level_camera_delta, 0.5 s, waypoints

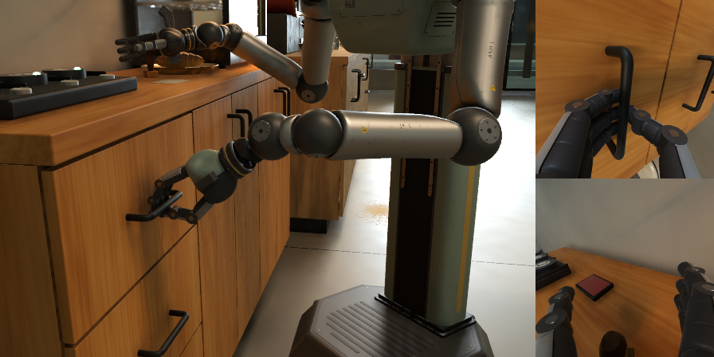R -364 43 1433, -86 14 -50, -49 7 87, 126, tips 0 -75 145, 23 74 147, 0 74 147, -23 74 147. L -183 294 867, -80 57 18, 55 82 -12, 0, tips 0 6 143, 23 -5 145, 0 -5 145, -23 -5 145. Camera 1019, 0 27 96, 100 1 0

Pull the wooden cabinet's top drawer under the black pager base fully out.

R502499500500500500500 L582496480500500499500t500480489i500511495m500510495r500511496
